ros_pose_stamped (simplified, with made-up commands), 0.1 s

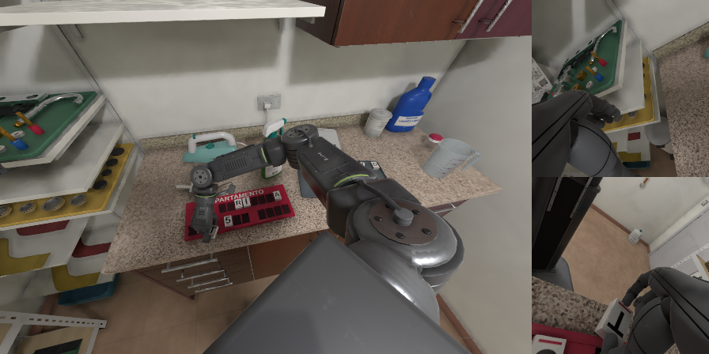R 428 -88 957, -1 0 -100, -65 76 1, 22, tips 15 15 91, 14 63 92, 5 38 53, -8 36 47, -18 35 43. L 547 165 1295, 0 0 -100, -100 0 0, 81, tips 13 10 103, 18 -89 104, 3 -90 105, -11 -90 102, -24 -88 86. Base. Head -41 48. Camera 114 -52 1524, 50 -44 -75, -66 -75 0
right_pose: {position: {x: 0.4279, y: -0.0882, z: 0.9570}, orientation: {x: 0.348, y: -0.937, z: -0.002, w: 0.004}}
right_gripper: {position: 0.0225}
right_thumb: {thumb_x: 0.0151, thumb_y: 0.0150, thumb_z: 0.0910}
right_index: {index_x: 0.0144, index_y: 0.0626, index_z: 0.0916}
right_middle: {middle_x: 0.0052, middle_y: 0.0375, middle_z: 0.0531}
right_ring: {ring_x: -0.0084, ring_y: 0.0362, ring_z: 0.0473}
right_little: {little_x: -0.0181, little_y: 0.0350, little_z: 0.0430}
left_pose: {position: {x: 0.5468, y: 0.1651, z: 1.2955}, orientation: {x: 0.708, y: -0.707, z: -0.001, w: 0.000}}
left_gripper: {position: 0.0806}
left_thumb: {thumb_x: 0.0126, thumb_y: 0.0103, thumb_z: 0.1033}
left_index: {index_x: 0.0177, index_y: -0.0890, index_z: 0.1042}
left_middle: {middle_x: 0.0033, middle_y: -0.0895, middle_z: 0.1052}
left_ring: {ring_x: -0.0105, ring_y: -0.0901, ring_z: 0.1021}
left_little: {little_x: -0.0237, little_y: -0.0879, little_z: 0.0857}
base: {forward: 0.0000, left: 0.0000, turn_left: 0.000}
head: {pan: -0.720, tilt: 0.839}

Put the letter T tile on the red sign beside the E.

right_pose: {position: {x: 0.4753, y: -0.0523, z: 0.9501}, orientation: {x: 0.473, y: -0.881, z: 0.000, w: -0.001}}
right_gripper: {position: 0.0076}
right_thumb: {thumb_x: 0.0153, thumb_y: 0.0307, thumb_z: 0.0852}
right_index: {index_x: 0.0166, index_y: 0.0466, index_z: 0.0854}
right_middle: {middle_x: 0.0052, middle_y: 0.0375, middle_z: 0.0530}
right_ring: {ring_x: -0.0086, ring_y: 0.0360, ring_z: 0.0470}
right_little: {little_x: -0.0178, little_y: 0.0350, little_z: 0.0430}
left_pose: {position: {x: 0.5468, y: 0.1657, z: 1.2953}, orientation: {x: 0.708, y: -0.707, z: -0.001, w: 0.001}}
base: {forward: -0.0001, left: -0.0001, turn_left: 0.000}
head: {pan: -0.717, tilt: 0.839}
